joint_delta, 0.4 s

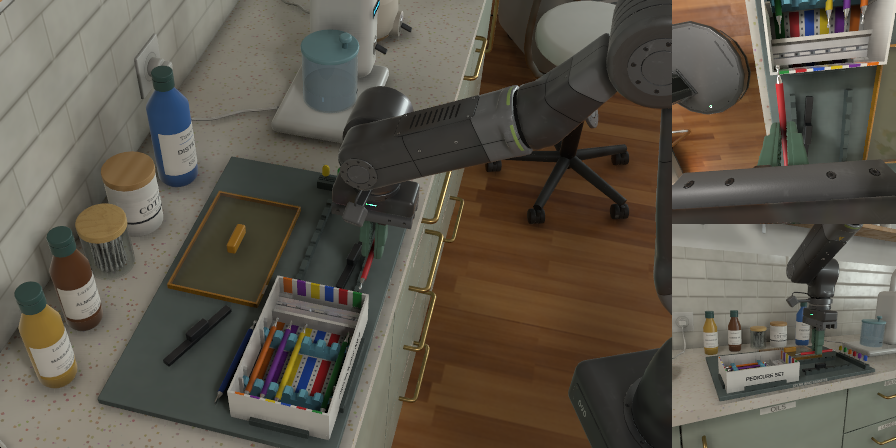R joints 28 30 89 0 61 -91, 443 -277 97, 0 -1 -100, 89 -45 1, 7. Torso joints 441. Base. Camera 664 570 1007, -14 -70 -70, -98 19 0

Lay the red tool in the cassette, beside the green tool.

R380504479502519619493
